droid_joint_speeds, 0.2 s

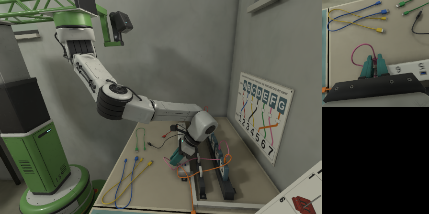R joints 54 67 -106 83 89 -100 35, 733 -150 52, -57 2 -82, 2 100 1, 16. Torso joints 503. Base. Camera 751 -680 514, -10 93 -36, 99 9 -6

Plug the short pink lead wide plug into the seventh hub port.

[0.08, 0.03, 0.04, 0.15, -0.13, 0.13, 0.06, 0.87, 0.000, 0.000, 0.000, 0.00]
